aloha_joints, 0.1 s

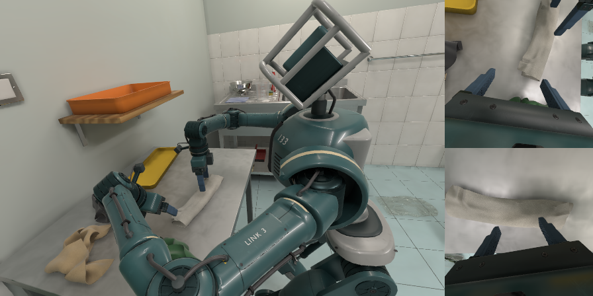R joints 88 16 -79 99 90 -101 72, 408 -3 888, 0 1 -100, 20 -98 -1, 80. L joints 88 56 -81 94 118 -75 -56, 486 187 905, 0 -58 -81, -100 4 -2, 95. Torso joints 269. Base. Camera 121 606 1330, 28 -86 -42, -96 -26 -10
[1.530, 0.977, -1.419, 1.641, 2.052, -1.315, -0.986, 0.87, 1.540, 0.275, -1.373, 1.734, 1.571, -1.756, 1.257, 0.72, 0.269, 0.000, 0.000, 0.000]

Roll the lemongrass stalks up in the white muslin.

[1.565, 0.955, -1.439, 1.674, 1.993, -1.345, -0.923, 0.87, 1.537, 0.312, -1.363, 1.763, 1.577, -1.764, 1.101, 0.86, 0.269, 0.000, 0.000, 0.000]
